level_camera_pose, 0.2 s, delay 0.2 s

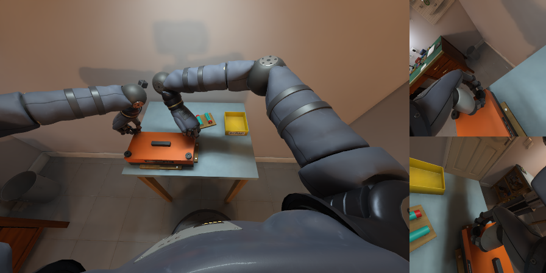R -59 472 353, -6 100 5, 74 8 -67, 16, tips 14 31 124, 24 62 125, 6 62 125, -10 43 56, -22 42 51. L -304 472 362, 8 100 -1, 99 -8 -8, 16, tips 17 -31 124, 24 -64 126, 6 -61 125, -10 -43 56, -22 -42 51. Base. Head -14 55. Camera 564, 0 82 57, 100 0 0
R485618338494600505574508433016t500500500i500500500m500500500r500500500l500500500 L424618341508600499599492492016t500500500i500500500m500500500r500500500l500500500 B500500500 E500500

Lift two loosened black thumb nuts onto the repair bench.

R485615338494600505574508433002t501520493i498489496m499490496r500499501l501500501 L424615341508600499599492492002t502481493i498513495m500507497
